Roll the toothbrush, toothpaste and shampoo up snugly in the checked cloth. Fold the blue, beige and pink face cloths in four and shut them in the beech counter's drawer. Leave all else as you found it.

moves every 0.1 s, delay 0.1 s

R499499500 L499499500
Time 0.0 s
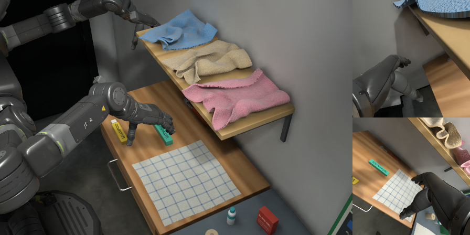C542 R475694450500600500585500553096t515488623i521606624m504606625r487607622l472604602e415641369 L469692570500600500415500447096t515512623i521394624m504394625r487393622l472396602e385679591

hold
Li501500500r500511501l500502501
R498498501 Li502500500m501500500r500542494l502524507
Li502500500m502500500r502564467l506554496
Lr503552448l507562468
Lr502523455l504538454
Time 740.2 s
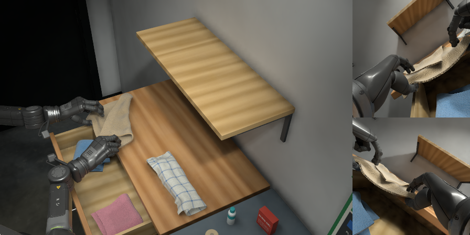C542 R441744484554562557543421545017t515528624i524557625m506562625r490541566l478539560e417726367 L421743522572565522438576480037t515481624i524430625m506428625r490460566l478461559e295740528

R498499497t500504500i500494500m500495500 L496498500500501499500t500496500i500503500m500505500
Rt500505500i500493499m500495500 L496498500500502499500t500496500i500503500m500505500
R498500498t500506500m500495500 L496498500t500496500i500504500m500505500e496495505
R498500498i499494498m500494500 L496499500t500495500m500505500
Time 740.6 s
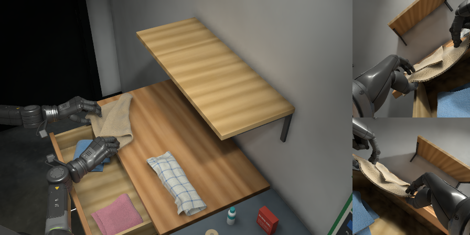C542 R441744483555561557542421544006t515533625i525552626m506556626r490541566l478539560e417726367 L420743523573565521438576482027t515476624i524434625m506434625r490460566l478461559e293739529

R498500498500501500500t499507499i499497499m500494499 L497499500501501500500t500495500i500504500m500505500
Rt499504499m500493499 L497499499t500495500i500504500m500505500
Rt500508498i498494498m499496498 L497499499t500495500m500505500
Rt501515496i497490497m499493496r500500498l501501498 L497500499500501500500t500495500i500504501m500506500
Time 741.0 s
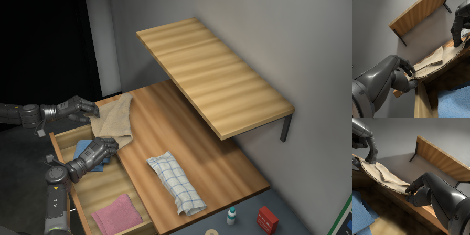C542 R440744482556561557543421544003t515535625i525552626m507552627r490541566l478539560e417726367 L418743523574564520438577483017t515471625i524439625m506440626r490460566l478461559e292738530

R499501499500501501500t501521492i496488495m498490494r500500497 L497500499t500495500i500504501m500506500
Rt501521492i495487495l501500497 L497500500t499495500i500505500m500506500
Rt501521492m499489494r500500497l501500497 Lt499495500i499507500m500506500
R500501499r500500497 L498500499t500494499i500507499m500507499
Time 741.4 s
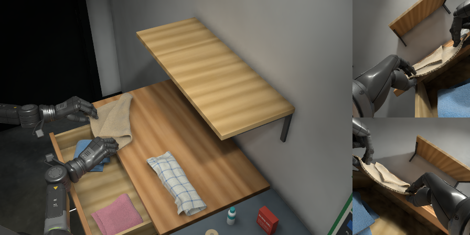C542 R440743482556561556543421543000t515536625i525551626m506552626r490541563l479540558e417727367 L417744523574564520438577483006t515466625i524443626m506446626r490460566l478461559e291737530

R500501499499501500500l500500498 Lt500493500i500507499
Rr500500497l500500498 Lt500495499m500504498
Rl500500498 Lt501489497i498506498m499507496r500500499
Rr500501497l500501498 Lt501482494i497510496m499512494r500500497l501499498
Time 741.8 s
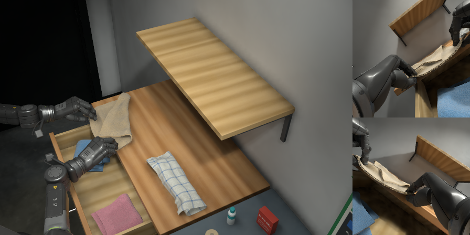C542 R440743482556561556543421543000t515536625i524551626m508552626r490540560l479540555e417727367 L417744522574564520438577483002t515465626i525448626m507447628r490460566l478461559e290737530

Rl500501498 Lt502477492i496511496m498514493
Rr500501498l500501498 Lr500500497l501499497
Lr500500497
Rr499501499l500501499 Ll501500498
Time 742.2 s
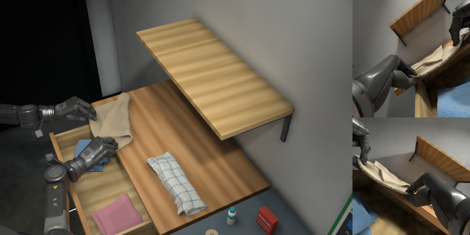C542 R440743482556561555543421543000t515536625i524551626m508552626r490541557l479541552e417727367 L417744522574564520438577483000t516463625i524450626m503451626r490460563l479460557e290737530

Lr500500497l500500498
Rr499501499 Ll500500498
Rr500501499 Lr500499497l500500498
Lr500499497l500499498
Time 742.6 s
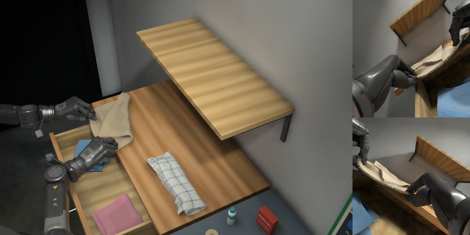C542 R440743482556561555543421543000t515536625i524551626m508552626r490542556l478542551e416727367 L417744522574564520438577483000t516463625i524449626m502452626r490460560l479460555e290737530

R500500499 L499498499l500499498
R499498498 L499496499500501500500r500499498l500499498
R499495498 L499494500
R498493498 L499491500r500499499l500499499
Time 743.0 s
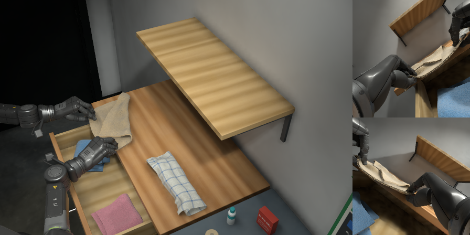C542 R440743482556561555544421543000t515536625i524551626m508552626r490543556l478542551e417727367 L416743522574564519438577484000t516463625i524449626m502452626r490459557l478459552e290737531

R498489498500501501500m498490495e505494501 L499488499r500499499
R497486498 L499486500500501500500
R496485499 L498485501
R496486499499500500500 L497484501500501500500
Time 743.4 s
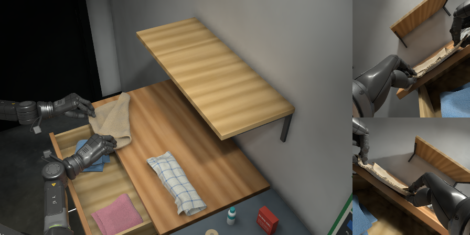C542 R439739482556562555545422543000t515536625i524551626m507551626r490543556l478542551e418725367 L416739523574564518438577484000t516463625i524449626m502452626r490457556l478458551e290734534

R497484499499501501500 L497483501
R497483499 L498483501
R497483499 L498483501500501500500
R496483500499501500500 L497482502
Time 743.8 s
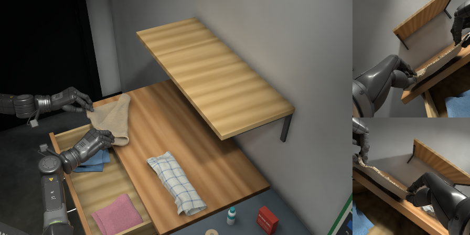C542 R438733482556563554546422543000t515536625i524551626m507551626r490543556l478542551e419723368 L415733523574564518437576485000t516463625i524449626m502452626r490457556l478458551e290730537

R496482501e506492507 L496482503
R495481502e507492507 L496482503
R496481501500501501500e505493507 L496481503
R496481502e505494509 L496481503500501501500
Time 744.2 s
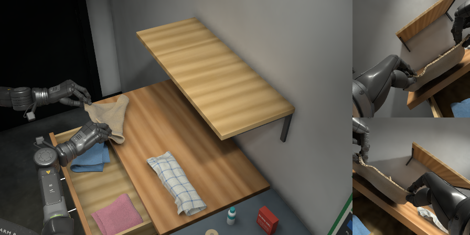C542 R436726483556564553546423544000t515536625i524551626m507551626r490543556l478542551e422721371 L414725525575564517437576485000t516463625i524449626m502452626r490457556l478458551e290725542

R495480503 L496479504
R494480503499501501500 L496480504
R495480503 L495480504e498482510
R495480503 L495480504
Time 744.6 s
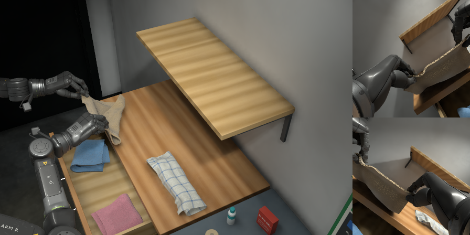C542 R435718484556565551548424543000t515536625i524551626m507551626r490543556l478542551e423718375 L413718526574565516436576486000t516463625i524449626m502452626r490457556l478458551e290719546

R494479503 L495480504
R494480503499501500500 L495480504
R494479503e505490514 L495480504500500501500
R494480503e505489512 L495480504
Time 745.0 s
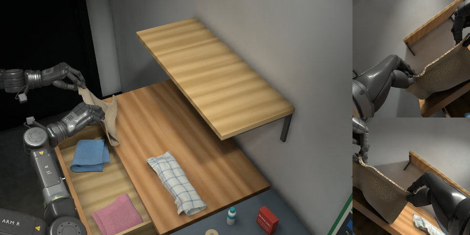C542 R432710486556566550549425544000t515536625i524551626m507551626r490543556l478542551e425715380 L411710528574565516436576485000t516463625i524449626m502452626r490457556l478458551e289712550

R494480503e504490512 L495480504
R494481502500501501500 L494480504
R494480503 L494480504
R494480503 L494480504
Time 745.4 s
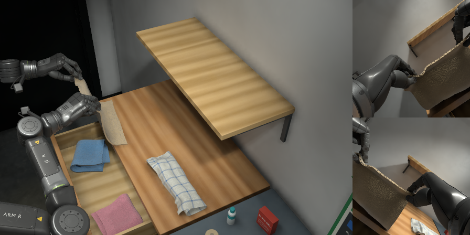C542 R430702488556566550550425544000t515536625i524551626m507551626r490543556l478542551e427711386 L409702531574566516436575485000t516463625i524449626m502452626r490457556l478458551e288704553

R494480503 L493480504
R493481503 L493480504500500501500
R493480503e502487515 L493479504
R493480503 L493480504
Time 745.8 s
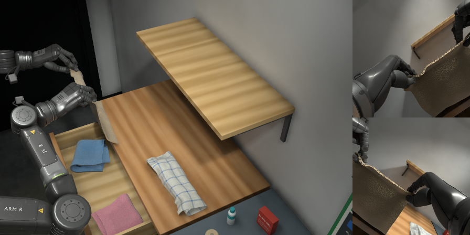C542 R427694490556566549550425543000t515536625i524551626m507551626r490543556l478542551e427708392 L406694533573566516435575485000t516463625i524449626m502452626r490457556l478458551e285697555

R493479504499500500500 L492480505
R493480504499501501500 L492480505
R492480504 L492479504
R492481503 L492480504
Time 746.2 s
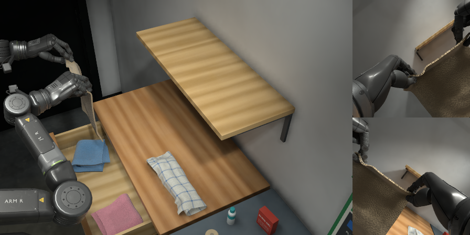C542 R424686492556567548551426544000t515536625i524551626m507551626r490543556l478542551e428703399 L403686535573566516435575485000t516463625i524449626m502452626r490457556l478458551e282689555

R493482502 L493482504
R494486502e500489509 L494486503
R496490501 L496490502
R498493500 L497493501500500501500
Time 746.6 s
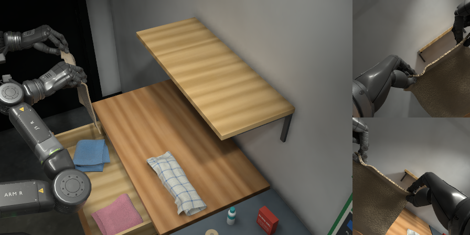C542 R421679494556567548551426544000t515536625i524551626m507551626r490543556l478542551e427698404 L400679537573566516435575485000t516463625i524449626m502452626r490457556l478458551e278683555

hold
hold
R500499498
hold
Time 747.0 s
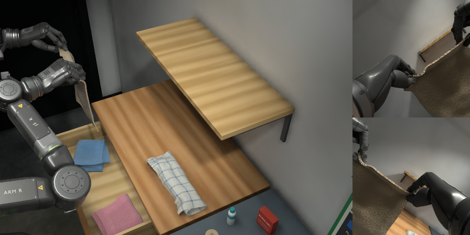C542 R421678495556567548551426544000t515536625i524551626m507551626r490543556l478542551e427697405 L399677538572567515435574485000t516463625i524449626m502452626r490457556l478458551e277682555

hold
hold
hold
hold
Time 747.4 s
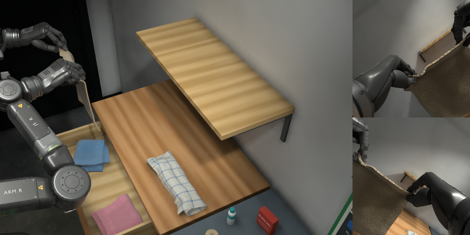C542 R421677495556567548551426544000t515536625i524551626m507551626r490543556l478542551e427697405 L399677538573567515435574485000t516463625i524449626m502452626r490457556l478458551e277682555

hold
R500499498
hold
hold
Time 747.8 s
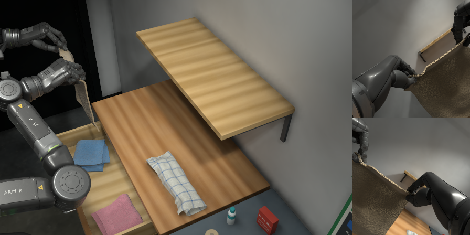C542 R421677495556567548551426544000t515536625i524551626m507551626r490543556l478542551e427697405 L399677538573567515435574485000t516463625i524449626m502452626r490457556l478458551e277682555

hold
hold
hold
hold
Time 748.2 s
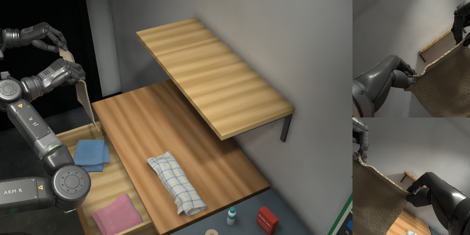C542 R421677495556567548551426544000t515536625i524551626m507551626r490543556l478542551e427697405 L399677538573567515435574485000t516463625i524449626m502452626r490457556l478458551e277682555

hold
hold
hold
hold
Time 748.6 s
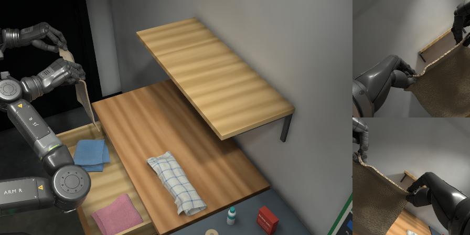C542 R421677495556567548551426544000t515536625i524551626m507551626r490543556l478542551e427697405 L399677538573567515435574485000t516463625i524449626m502452626r490457556l478458551e277682555

hold
hold
hold
hold
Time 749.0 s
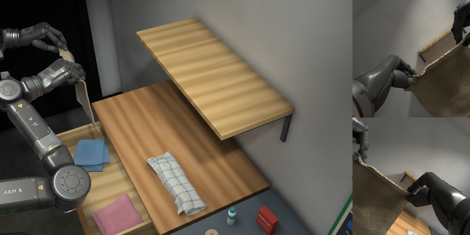C542 R421677495556567548551426544000t515536625i524551626m507551626r490543556l478542551e427697405 L399677538573567515435574485000t516463625i524449626m502452626r490457556l478458551e277682555

hold
hold
hold
hold
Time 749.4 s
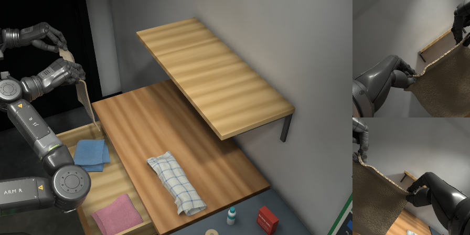C542 R421677495556567548551426544000t515536625i524551626m507551626r490543556l478542551e427697405 L399677538573567515435574485000t516463625i524449626m502452626r490457556l478458551e277682555

hold
hold
hold
hold
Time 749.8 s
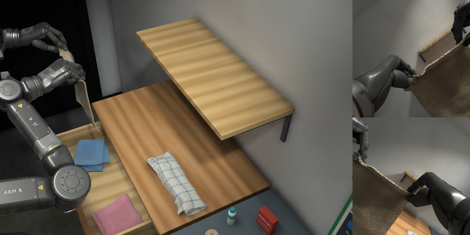C542 R421677495556567548551426544000t515536625i524551626m507551626r490543556l478542551e427697405 L399677538573567515435574485000t516463625i524449626m502452626r490457556l478458551e277682555

hold
hold
hold
hold
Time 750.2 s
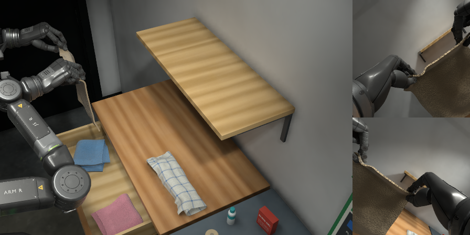C542 R421677495556567548551426544000t515536625i524551626m507551626r490543556l478542551e427697405 L399677538573567515435574485000t516463625i524449626m502452626r490457556l478458551e277682555

hold
hold
hold
hold
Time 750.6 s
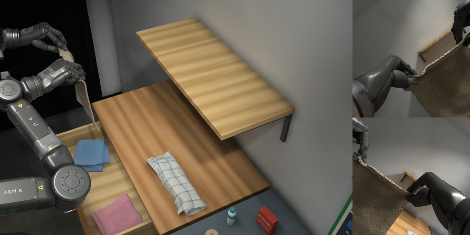C542 R421677495556567548551426544000t515536625i524551626m507551626r490543556l478542551e427697405 L399677538573567515435574485000t516463625i524449626m502452626r490457556l478458551e277682555

R500501498 L500501499
R500504498 L500503499
R500508498 L499506499
R499511498 L499509498
R498515498 L499512498501500501500
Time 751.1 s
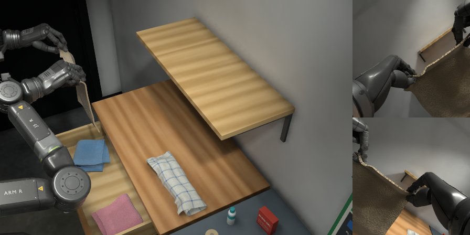C542 R421679495556567548551426544000t515536625i524551626m507551626r490543556l478542551e427698405 L399679538573567515435574485000t516463625i524449626m502452626r490457556l478458551e277682555

R499517498 L500514499
R499517499499500501500 L500515499500500501500
R499516499e499506497 L499514498500500501500
R499515498499500501500 L499513498500500501500
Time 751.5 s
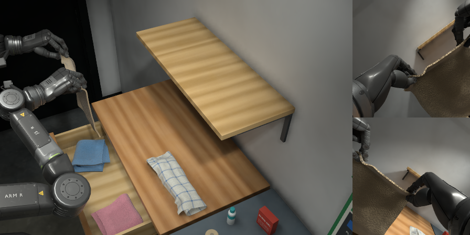C542 R421686495556568548552427544000t515536625i524551626m507551626r490543556l478542551e426703403 L399685538572568516434573485000t516463625i524449626m502452626r490457556l478458551e276681554

R500514498499500501500 L500511498500500502500
R500513498499500501500 L500511498
R500512499499500501500 L500510499500500502500
R500511499499500502500 L501510499
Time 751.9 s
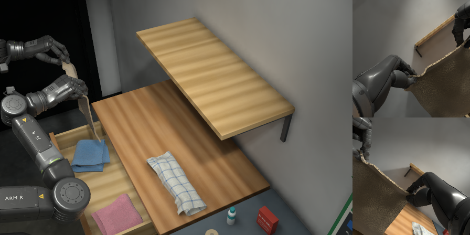C542 R420693495555569547553428545000t515536625i524551626m507551626r490543556l478542551e426706402 L399691537570569516432572485000t516463625i524449626m502452626r490457556l478458551e275682554

R502510500499500502500 L503509500500500502500
R507509502498500502500 L507508502499500502500
R512508504 L511507504499500503500
R514506506499500502500e502497497 L514507506500500503500
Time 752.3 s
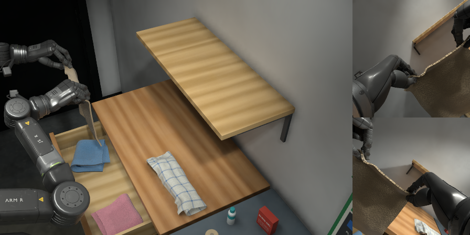C542 R422698496553572545555430546000t515536625i524551626m507551626r490543556l478542551e425708401 L401695538568571515430570485000t516463625i524449626m502452626r490457556l478458551e277686555

R515506506498500502500 L516506507500500503500
R515504506498500502500 L515505506
R514504506 L514504506500500502500
R513503505499500501500 L514503506500500502500e515507502
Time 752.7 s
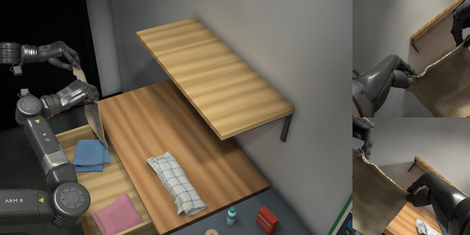C542 R428701499551575543557433548000t515536625i524551626m507551626r490543556l478542551e425707400 L407699541565574514427567484000t516463625i524449626m502452626r490457556l478458551e284693555

R514503505499499501500 L515503507
R514502506499499501500 L516503507500500501500
R514502506499500501500 L516503507500500502500
R513503505499500502500 L515503507
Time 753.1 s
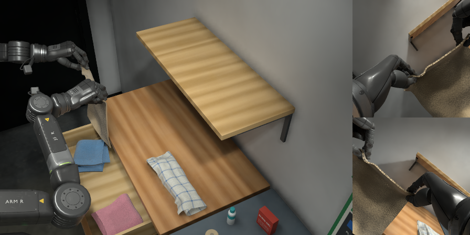C542 R434703502549576542558435550000t515536625i524551626m507551626r490543556l478542551e426707399 L414701544564576514426565484000t516463625i524449626m502452626r490457556l478458551e291697556

R513504505e501496501 L514504507500499501500
R513504505499500501500 L514505506499499502500
R513505505499500501500 L513505505
R512506505499500501500 L513505505500500501500
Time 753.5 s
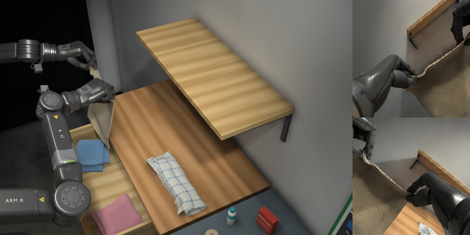C542 R440705505548578541559437551000t515536625i524551626m507551626r490543556l478542551e426706400 L420703548561578514424563483000t516463625i524449626m502452626r490457556l478458551e298700556

R512507505499500501500 L513507506500500502500
R512506505499500501500 L512507506
R512507505 L512507505500500501500
R512507505500500501500 L512508505500500502500
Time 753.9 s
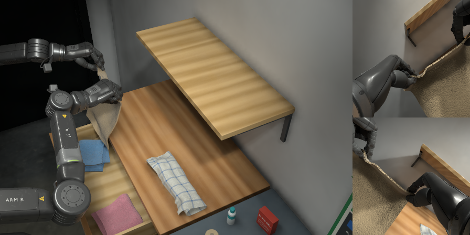C542 R446709507546579539560439552000t515536625i524551626m507551626r490543556l478542551e426706401 L426707550559579513422561483000t516463625i524449626m502452626r490457556l478458551e304702555

R512508505499500502500 L512508505
R512508504499500502500 L512508505500500501500
R511507504499500501500e500497503 L512508505500500502500
R511508504499500501500 L511508505500500502500
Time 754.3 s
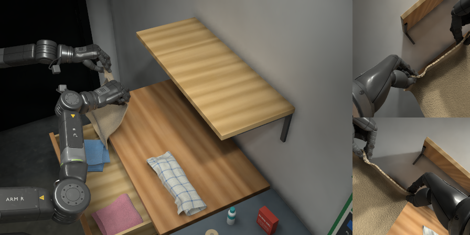C542 R451713510545581538562441552000t515536625i524550626m507551626r490543556l478542551e425707402 L432711553557581513421559483000t516463625i524449626m502452626r490457556l478458551e309704554

R511508504499500501500 L511509505500500502500
R511509504499500501500 L511510505
R511509504 L512509505
R510509504 L512510505
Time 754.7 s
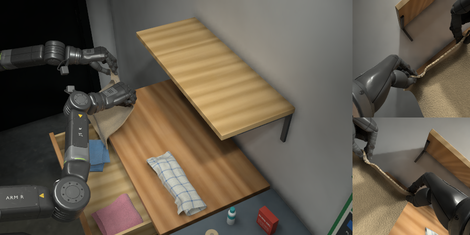C542 R456717513543582536563443553000t515536625i524550626m507551626r490543556l478542551e425706403 L437716556555583512419556483000t516463625i524449626m502452626r490457556l478458551e314705553

R510510504 L511510505
R511510504 L511510505500500500500
R511509504 L511510505
R511508504 L512510505
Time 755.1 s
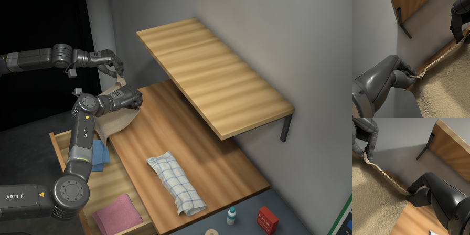C542 R461722515543583536563444554000t515536625i524551626m507551626r490543556l478542551e424707405 L442721558555583512419556483000t516463625i524449626m502452626r490457556l478458551e318707552

R511507504 L511509505
R512505505 L512507505
R513503505500500500500e500494508 L512504506
R512501504e500493507 L511502505
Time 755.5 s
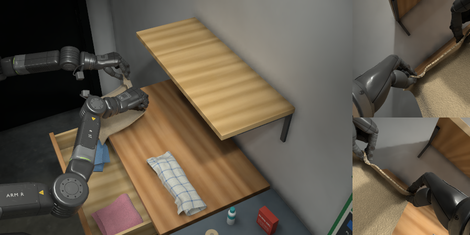C542 R466726518543583536563444554000t515536625i524551626m507551626r490543556l478542551e422708408 L447725561555583512419556483000t516463625i524449626m502452626r490457556l478458551e323708550

R509500503 L509501504
R506499502 L507500502
R504498501 L504499501
hold
